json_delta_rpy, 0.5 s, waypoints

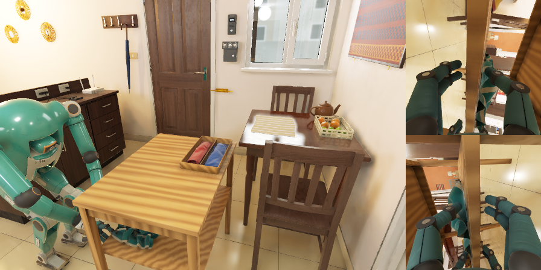R 585 -99 429, 98 0 -21, -21 -1 -98, 41, tips 0 -30 145, 12 29 146, -12 28 146. L 597 71 426, 98 0 -20, 20 1 98, 42, tips 0 30 146, 12 -29 147, -12 -29 147. Base. Camera 1295 -756 1356, -29 87 -39, 95 31 -1

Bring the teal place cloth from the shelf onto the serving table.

{"right": {"position": {"x": 0.4, "y": -0.8, "z": -3.7}, "rotation": {"roll": -0.1, "pitch": 0.0, "yaw": 0.0}, "thumb": {"thumb_x": 0.0, "thumb_y": 0.4, "thumb_z": 0.0}, "index": {"index_x": 0.0, "index_y": -0.3, "index_z": -0.1}, "middle": {"middle_x": 0.0, "middle_y": -0.4, "middle_z": -0.1}}, "left": {"position": {"x": -0.1, "y": -0.1, "z": -3.1}, "rotation": {"roll": 0.1, "pitch": 0.0, "yaw": 0.0}, "thumb": {"thumb_x": 0.0, "thumb_y": -0.2, "thumb_z": 0.0}, "index": {"index_x": 0.0, "index_y": -0.3, "index_z": 0.1}, "middle": {"middle_x": 0.0, "middle_y": -0.2, "middle_z": 0.5}}, "base": {"forward": 0.0, "left": 0.1, "turn_left": 0.0}}
